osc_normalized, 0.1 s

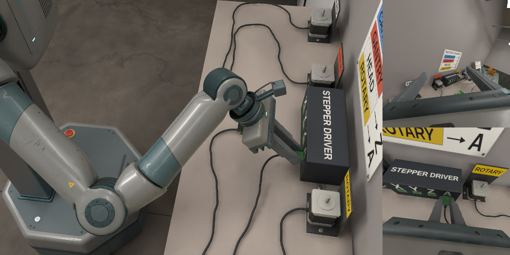R 775 -234 54, 65 -2 -76, -4 -100 0, 21. L 636 301 331, 63 -77 -7, -68 -59 44, 128. Camera 636 -783 870, -11 59 -80, 99 13 -3

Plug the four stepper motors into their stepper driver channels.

[-0.002, -0.001, 0.000, 0.000, 0.000, 0.000, 1.00, -0.002, -0.001, 0.000, 0.000, 0.000, 0.000, -1.00]
